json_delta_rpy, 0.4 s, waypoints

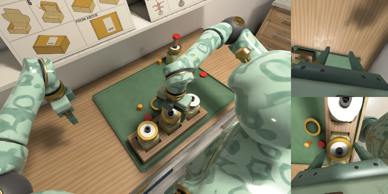R 347 4 139, 0 0 -100, -95 -30 0, 89. L 551 319 180, 0 1 -100, 100 -1 0, 60. Base. Camera 135 260 662, 51 -34 -79, -59 -80 -4

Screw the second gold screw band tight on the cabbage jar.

{"right": {"position": {"x": -0.1, "y": -0.3, "z": -0.3}, "rotation": {"roll": 0.4, "pitch": -0.2, "yaw": 38.5}}, "left": {"position": {"x": -0.4, "y": 0.0, "z": -0.4}, "rotation": {"roll": 0.2, "pitch": -0.1, "yaw": 0.0}}}
